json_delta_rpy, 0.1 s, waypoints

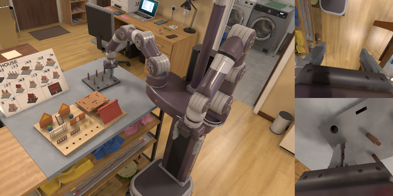R -3 -677 47, 0 0 -100, 96 -28 0, 11. L 301 203 298, 1 0 -100, 0 100 0, 94. Base. Camera 904 459 1013, -60 -49 -63, -70 71 11

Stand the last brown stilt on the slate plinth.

{"right": {"position": {"x": 0.1, "y": -0.1, "z": -0.1}, "rotation": {"roll": 0.9, "pitch": -0.3, "yaw": 0.0}, "grip": 0.56}, "left": {"position": {"x": -0.4, "y": -0.1, "z": 0.1}, "rotation": {"roll": 0.2, "pitch": 0.3, "yaw": 0.0}}, "base": {"forward": 0.0, "left": 0.6, "turn_left": 0.0}}
